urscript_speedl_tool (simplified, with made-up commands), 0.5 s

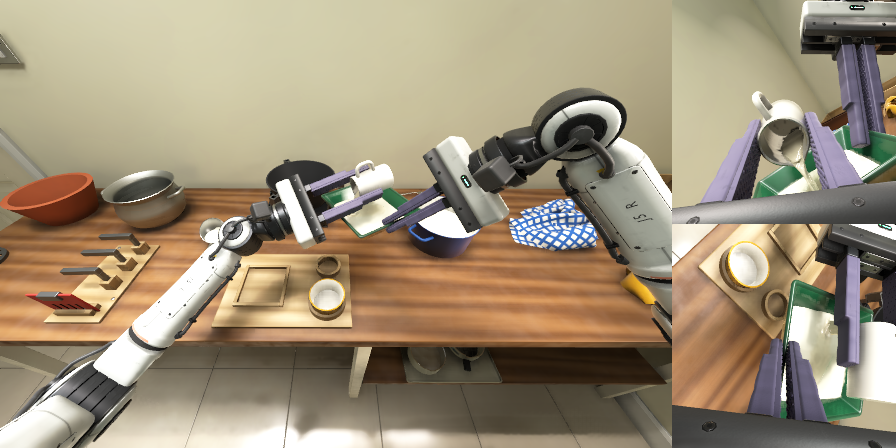R 107 284 316, -55 79 27, -43 -55 72, 6. L 64 231 373, 91 -24 33, 40 42 -81, 45. Base. Head 0 42. Camera 487, 0 67 74, 100 0 0

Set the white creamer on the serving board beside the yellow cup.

right: speedl(in_tool([0.000, 0.000, 0.000, 0.00, 0.00, 0.00]), a=5)
right: rq_move(254)
left: speedl(in_tool([0.014, -0.008, -0.012, 0.09, 0.17, 0.00]), a=5)
left: rq_move(184)
set_base([0.000, 0.000, 0.000])
set_head([0.00, 0.00])
